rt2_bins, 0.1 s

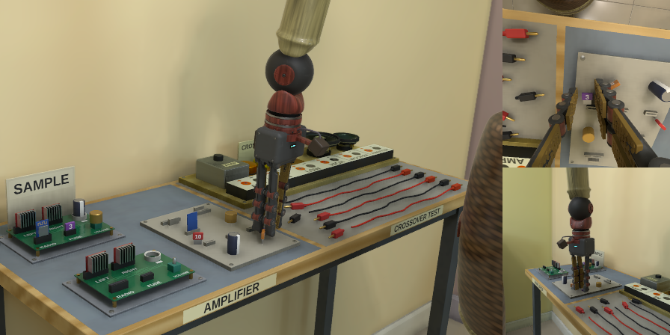R 534 3 35, 6 -2 -100, 23 97 0, 27. Camera 131 1127 509, 35 -89 -30, -92 -39 6

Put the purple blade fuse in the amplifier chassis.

0 128 128 127 128 128 128 203
